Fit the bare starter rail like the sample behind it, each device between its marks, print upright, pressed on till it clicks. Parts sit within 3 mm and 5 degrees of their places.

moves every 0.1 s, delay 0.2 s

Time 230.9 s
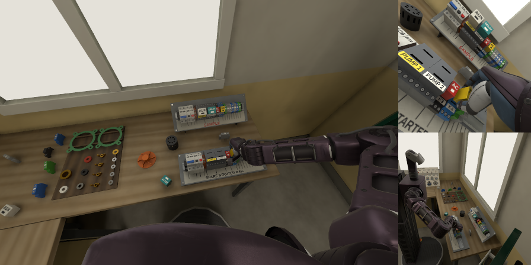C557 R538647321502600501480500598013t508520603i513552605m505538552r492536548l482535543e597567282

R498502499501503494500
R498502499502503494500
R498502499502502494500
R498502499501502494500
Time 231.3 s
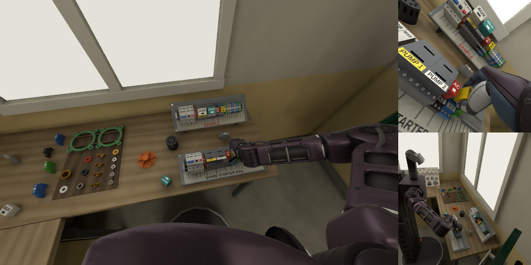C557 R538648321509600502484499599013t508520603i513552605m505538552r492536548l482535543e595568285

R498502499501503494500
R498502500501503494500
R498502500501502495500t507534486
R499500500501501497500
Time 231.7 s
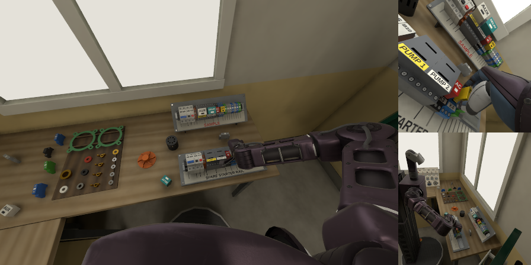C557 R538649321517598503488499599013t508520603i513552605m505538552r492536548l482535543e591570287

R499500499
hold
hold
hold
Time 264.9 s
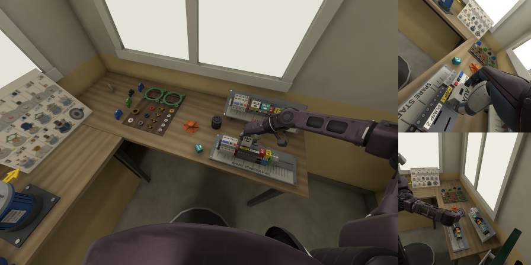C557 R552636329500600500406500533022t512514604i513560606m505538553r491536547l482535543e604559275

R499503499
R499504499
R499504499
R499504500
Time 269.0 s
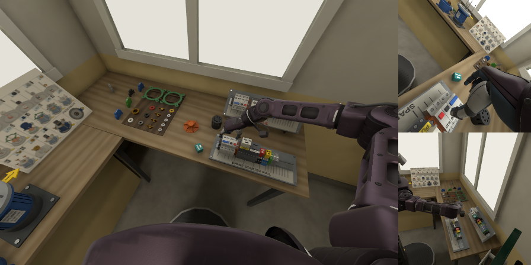C557 R530633331500600499400500506038t512505604i512574605m505537562r491534554l481533548e594557287

R457518502501481500500e459518524
R456519503501480500500l500500501e455519522
R455521503500481500500
R463526503501484500500
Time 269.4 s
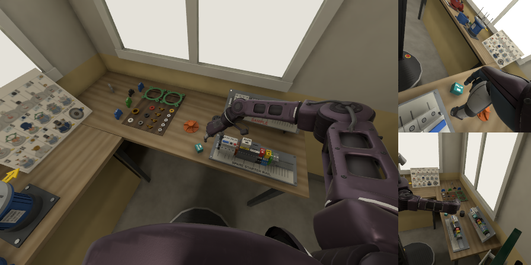C557 R514640332500600499402500479038t512505604i512573605m505537562r491534555l482533549e579565297

R472529501501488500500
R485526500501493500500
R493519499
R498511500
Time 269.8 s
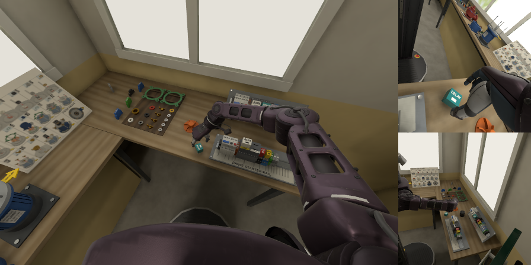C557 R500651333500600500409500459038t512505604i512573605m505537562r491534555l482533550e562575303

hold
R500501500
R500500499
hold
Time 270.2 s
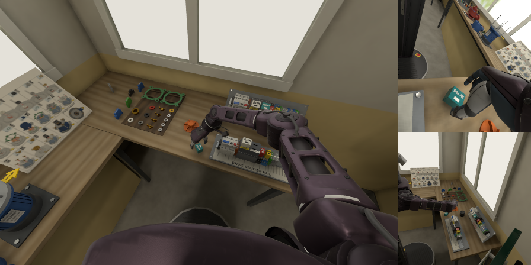C557 R499655334500600500409500458038t512505604i512573605m505537562r491534555l482533550e557579302

hold
hold
R500506499
R500513499500500499500
R500514499
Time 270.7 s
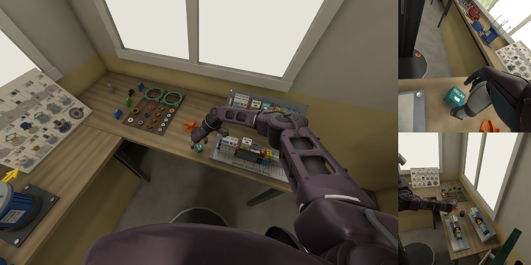C557 R500655334500600500409500459038t512505604i512573605m505537562r491534555l482533550e558579302

R499510499
R499506499
hold
hold
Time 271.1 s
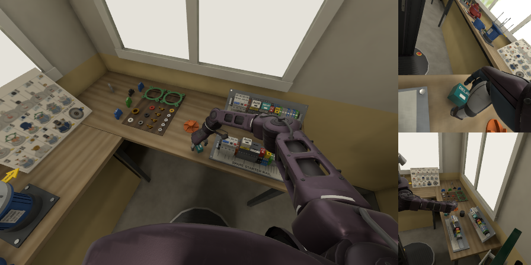C557 R500660333500600500409500459038t512505604i512573605m505537562r491534555l482533550e556582301

hold
Rt500511500i500489500
hold
Rt500511500i500489500
Rt500509500i500487500
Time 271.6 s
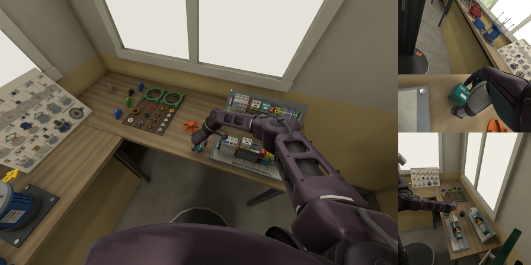C557 R500660333500600500409500459030t512510605i512568606m505537562r491534555l482533550e555583301

Rt500509500i501488500
Ri500495500
Rt501504499i501495498
Rt501508498i502490497m500500498r500500498l501500499
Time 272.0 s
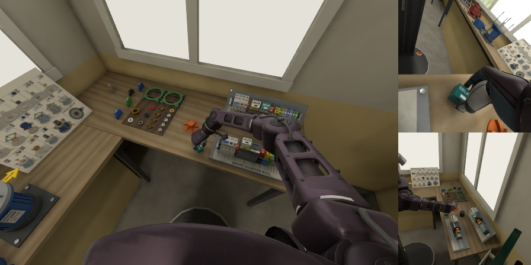C557 R500660333500600500409500459017t512518605i512557606m505537562r491534555l482533550e555583301

Rt501511497i502486496m500500497l501500498
Rt501512497i502488497r500500497
R499493499t501514497i502486496m500500497l500500498e502493503
R499482499r500500498l500500498e507486505
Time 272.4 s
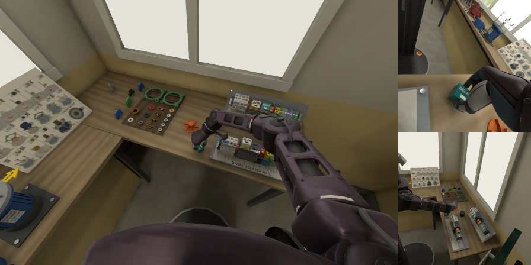C557 R500660333500600500409500459016t513518605i513557606m506537560r492534554l482533548e555583301

R499469500m500500497r500500498e513477506
R499457499t501513497r500500498l500500498e517472506
R502453499500504500500e523467504
R505458498499510500500m500500498r500500498l500501498e525469501
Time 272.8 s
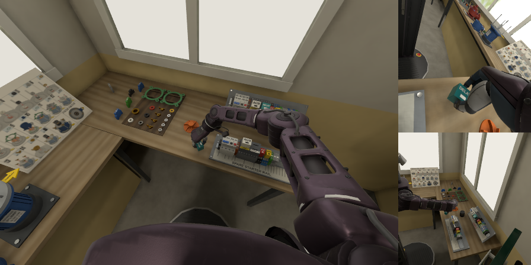C557 R500652333500600500409501459016t513518605i513556606m506537557r492534551l482533546e558578302

R509466498499516500500
R513473497500519501500
R516479497500520500500m500501498r500501498l500501499
R517484497500520500500
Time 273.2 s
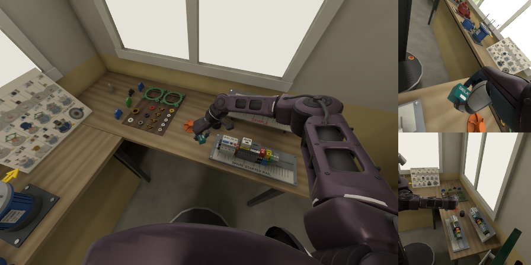C557 R503636333500600500404500473016t513518604i513557606m506537555r492534549l482534544e568566303

R517487497499520500500e523479490
R518490496500520500500e521477490
R519492496500520500500e518476491
R518493496500520500500e516479490
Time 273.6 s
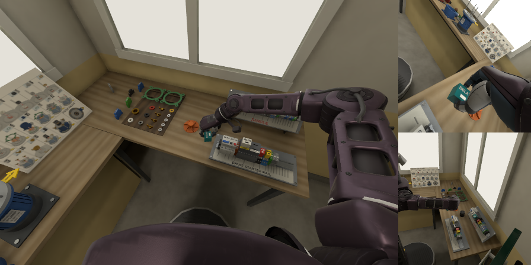C557 R510630332500600500400500501017t513518604i513556606m506538553r492535547l482535543e578557299

R518494497500520500500e514481490
R518496497499520500500e513485490
R518498497499520500500e514490489
R517498496500521500500e519498485
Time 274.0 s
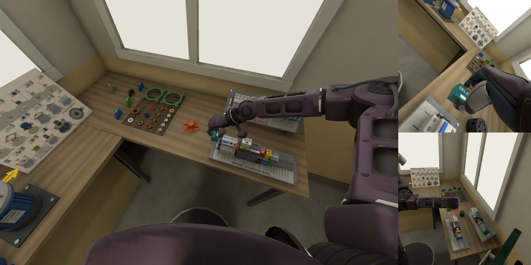C557 R518628331500600500404500528017t513518604i513556606m506538553r492535547l482535543e585548295

R517498496500521500500e523510481
R517498497500521500500e524518479
R518498498500520499500
R518498498500520499500
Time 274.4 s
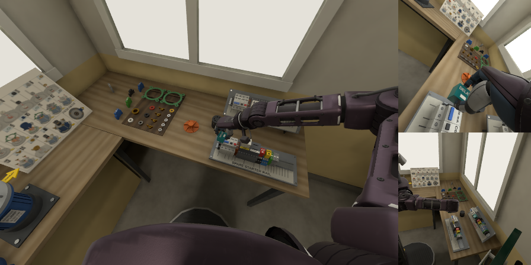C557 R525627330500600500416500554017t513518604i513556606m506538553r492535547l482535543e592547290

R517499497500521500500
R517498497500521500500
R517498497500520500500
R518498497500520500500
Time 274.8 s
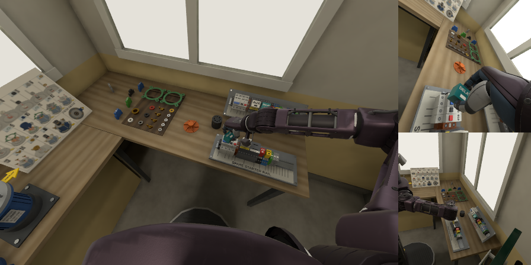C557 R532627329500600500434500575017t513518604i513556606m506538553r492535547l482535543e600554282

R517499497500520500500
R517499497500520499500t502513497r500501499
R518498497500520499500
R519498497500520499500
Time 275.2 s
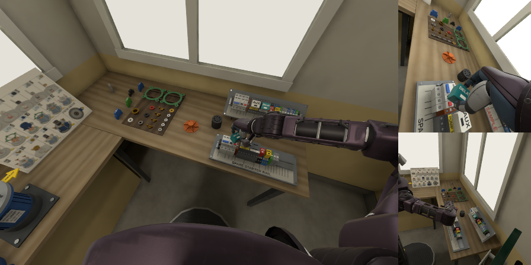C557 R540626328500600500458500591017t513518604i513556606m506538553r492535547l482535543e604558276

R519498497500520500500
R520499497500520500500e504500492
R520498497500521500500
R521498497500521499500
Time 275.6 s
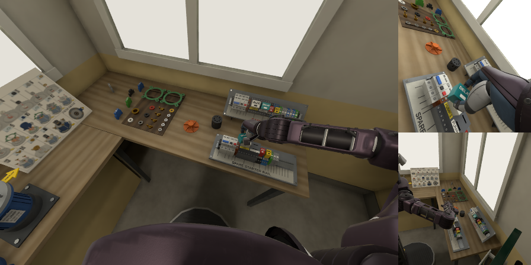C557 R548625328500600500484500599017t514518604i513556606m506538553r492536547l482535543e606560272

R522500496500520499500
R524503496500520500500e504500492
R522508496500518500500e503501494
R518515497500516500500e500505498
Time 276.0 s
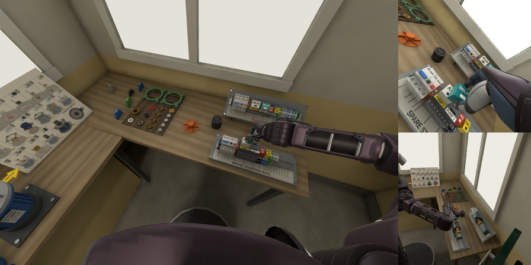C557 R557626326500600500513500599017t514518604i513556606m506538553r492536547l482535543e608560268

R511518498500511499500e499506501
R505517499500506499500
R501512500
R499508500
